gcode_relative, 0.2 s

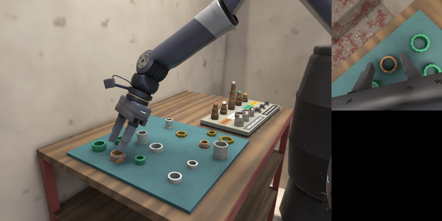R 647 235 880, 19 46 -87, 92 -40 -1, 55. Base. Camera 204 628 1168, 55 -77 -32, -81 -59 0

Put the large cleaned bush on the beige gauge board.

G91 G1 X0.0 Y0.4 Z-13.2 A0.0 B0.0 C0.5 S54.6
